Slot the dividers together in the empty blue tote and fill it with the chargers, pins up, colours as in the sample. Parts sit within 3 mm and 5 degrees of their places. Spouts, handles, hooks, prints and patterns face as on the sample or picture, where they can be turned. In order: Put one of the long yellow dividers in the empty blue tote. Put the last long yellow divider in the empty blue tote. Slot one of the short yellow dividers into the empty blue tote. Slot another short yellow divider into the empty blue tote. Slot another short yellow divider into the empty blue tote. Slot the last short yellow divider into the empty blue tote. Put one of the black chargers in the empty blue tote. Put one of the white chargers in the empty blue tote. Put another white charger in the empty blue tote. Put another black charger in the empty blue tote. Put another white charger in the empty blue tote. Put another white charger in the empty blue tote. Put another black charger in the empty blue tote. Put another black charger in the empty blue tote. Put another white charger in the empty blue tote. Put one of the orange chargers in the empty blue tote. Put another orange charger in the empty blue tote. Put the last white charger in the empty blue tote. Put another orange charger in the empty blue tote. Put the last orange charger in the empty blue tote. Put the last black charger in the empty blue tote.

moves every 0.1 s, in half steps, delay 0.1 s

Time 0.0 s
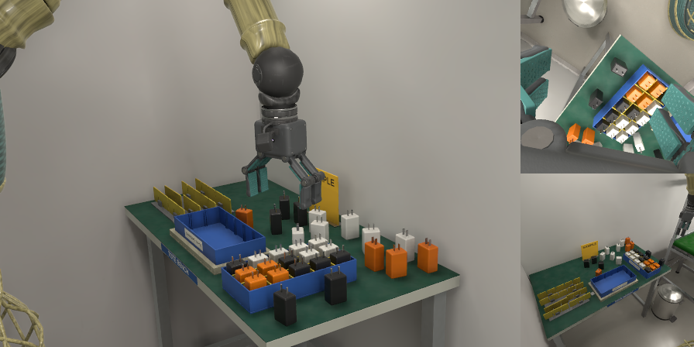C517 R505597516500600501425499566112e461449583

hold
B505500500
B517500500
R502500504 B530500500
B537500500
B534500500
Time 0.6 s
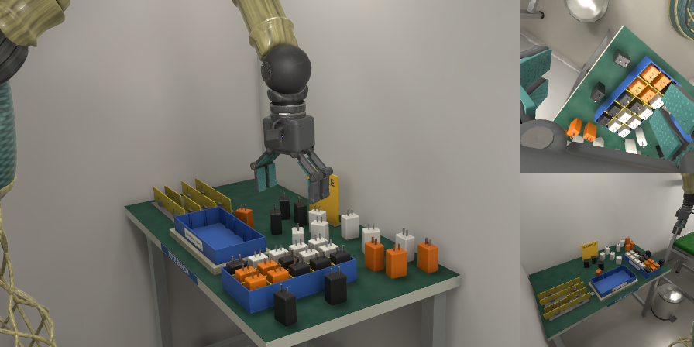C517 R511596523500600501425499566112e466449589

B524500500
hold
R489494491
hold
hold
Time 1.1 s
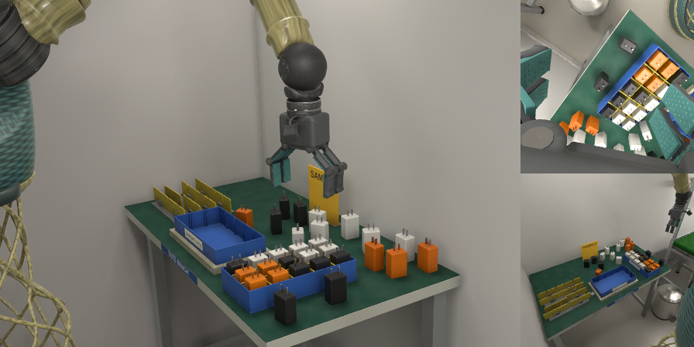C517 R516596529500600501425499566112e472449597

hold
hold
hold
hold
hold
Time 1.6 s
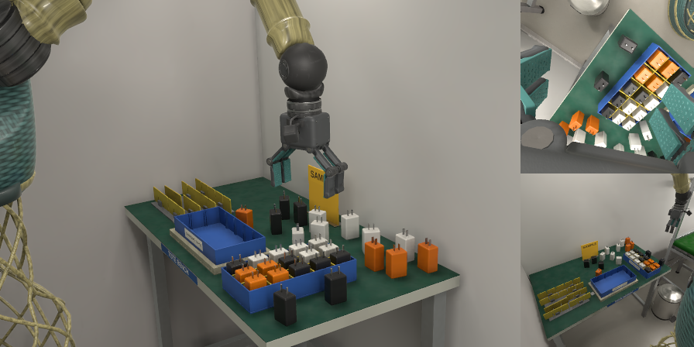C517 R516597529500600501425499566112e473449597

hold
hold
R500502504
R501510514501496498500
R504520530502492497500
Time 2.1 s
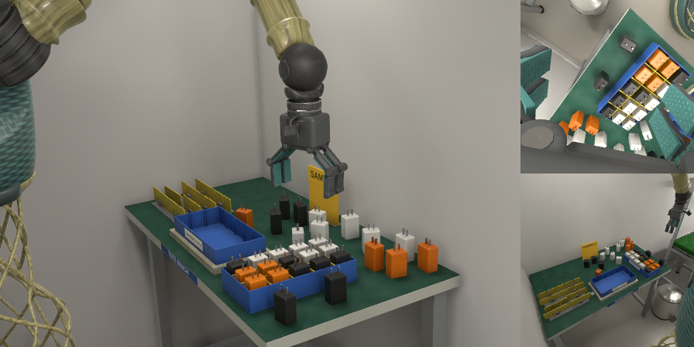C517 R517597530500600501425499566112e472449597

R505530544501490494500e501496489
R505538556502488492500e502494488
R503544568502484492500e502496488
R502546582503482490500e503496486
R498546593503482490500e504494484
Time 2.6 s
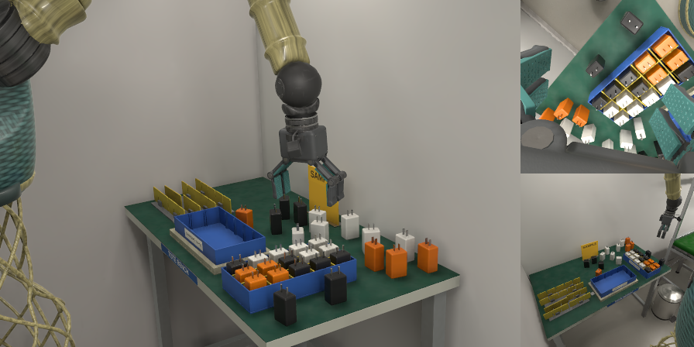C517 R518609547507600503416504555112e473449594

R490544602502482492500e505492482
R482542609499480493500e505492480
R474536614499480493500e505492480
R463528617500482496500e505492480
R453520618498482499500e503492479
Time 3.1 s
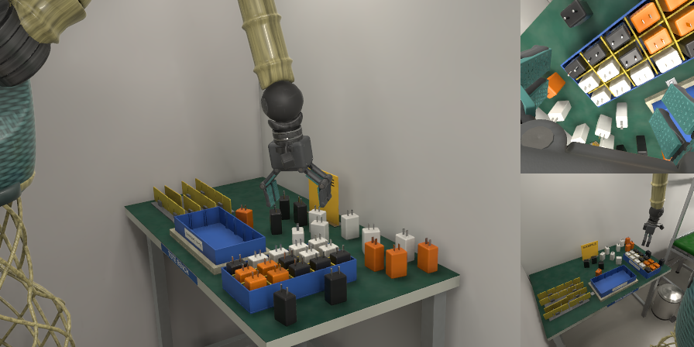C517 R514619574512599504409509540112e474448592

R447512617497480501500e503492479
R441502611498480503500
R434494603499482506500e503492479
R433488593499482506500e498492492
R431484585496482507500e504494481
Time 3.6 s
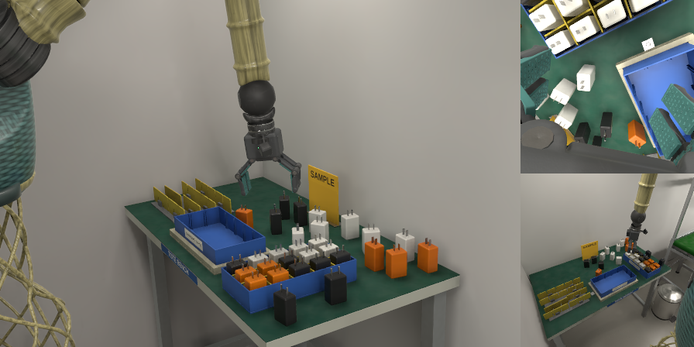C517 R496620607508600503403508521112e474445587

R434480575496482507500e507494476
R440478560497484510500e507496479
R449478549499488511500e507496479
R459482539500490509500e506498481
R468486528500492504500e507500483
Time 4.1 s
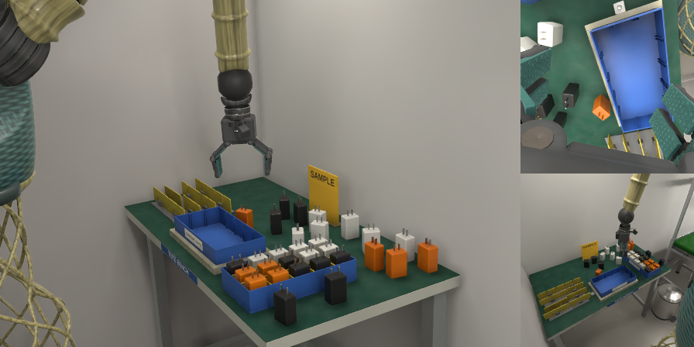C517 R481615623502600500400502508112e474443585

R481492517501496503500e507502488
R493496505
hold
R500500500500500500500
hold
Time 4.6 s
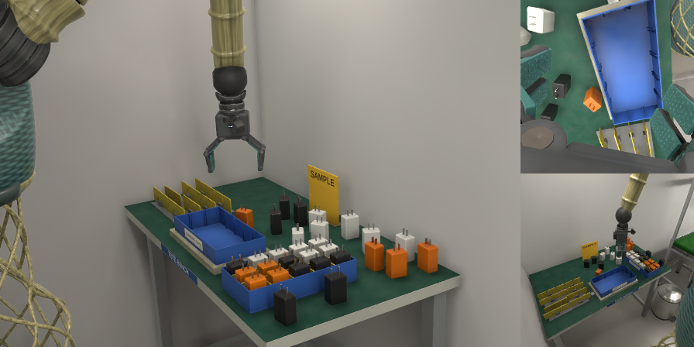C517 R478613625500600500400500505112e475443583

hold
R499500502
R499502511500496500500
R499506527498492499500
R498512540497490498500e506522522
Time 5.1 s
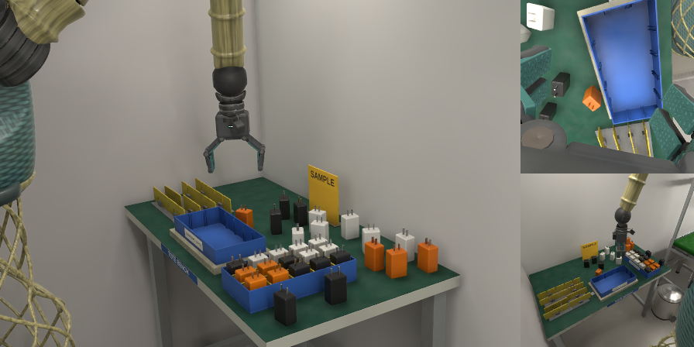C517 R478614627500600500400500503112e475443584

R494516554497488498500e510530527
R491520568498484499500e510534535
R487522583498480499500e508540546
R480524592499480497500e508546551
R474524602499478497500e508552551
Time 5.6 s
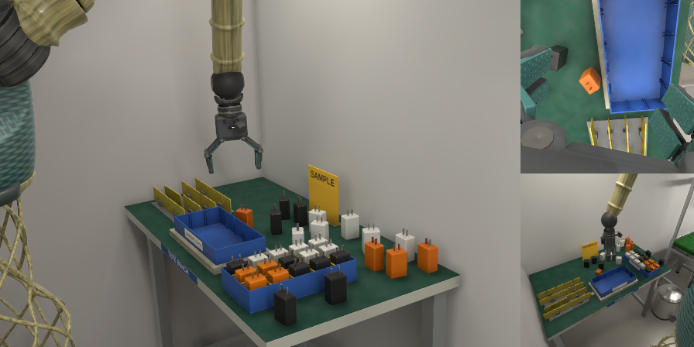C517 R476619645502600497401501488112e477452593

R466524607499478497500e507558552
R459524612501478498500e503560555
R453524614502480501500e503566555
R449522614502482501500e504570550
R446518612502482501500e499568550
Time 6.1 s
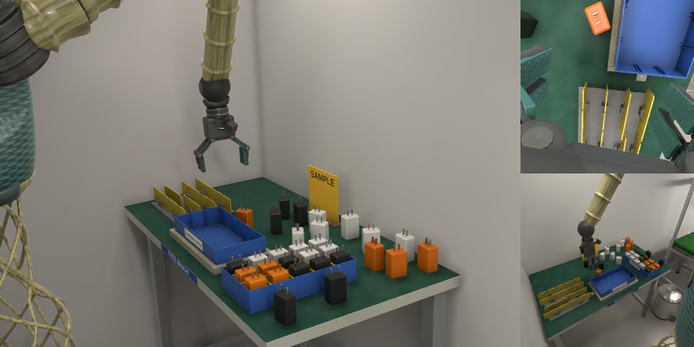C517 R465626676503600497405502469112e479469607

R445514605503484502500e499568546
R446512596503486502500e499564538
R447510585503488502500e496562535
R453506574503492502500e498558529
R459504564503494502500e498552524
